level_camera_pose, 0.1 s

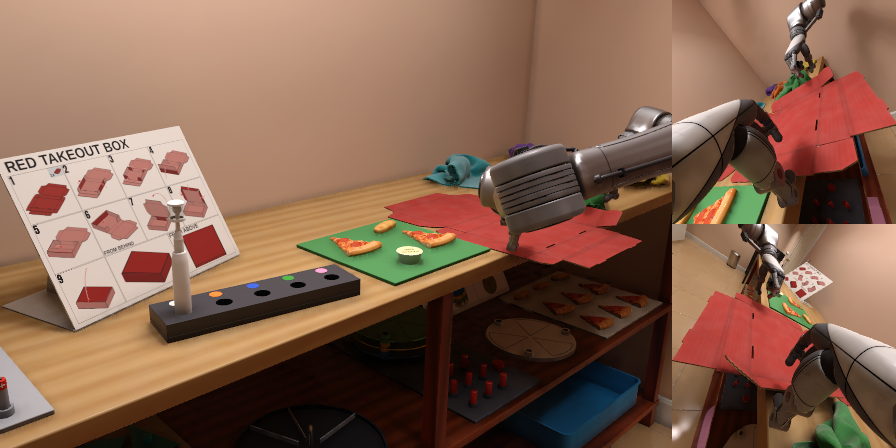R 637 419 1560, -20 98 -7, -93 -21 -31, 29, tips 15 19 122, 17 82 124, 7 47 80, -11 44 71. L 386 440 1328, 15 92 36, -35 39 -85, 30, tips 14 -19 122, 16 -83 124, 7 -47 81, -11 -43 71. Base. Camera 1360, 0 30 96, 100 0 0
R659605640480598493407479469029t500500500i500500500m500500500r500500500 L597610582515592536465539415030t500500500i500500500m500500500r500500500 B500500500

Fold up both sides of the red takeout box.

R659611639483598494406482470029m500500499 L597617582515592536465539415030
